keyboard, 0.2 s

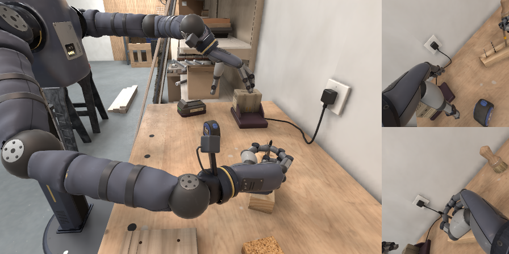R 176 262 371, 45 -2 89, 89 6 -45, 0, tips 17 38 106, 19 52 109, 7 45 63, -10 43 56, -22 42 51. L 127 218 624, 14 99 -3, -96 14 24, 96, tips 15 12 123, 21 -106 124, 4 -106 125, -13 -107 122, -28 -104 102. Camera 1269, 0 49 87, 100 1 0

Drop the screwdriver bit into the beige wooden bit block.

-
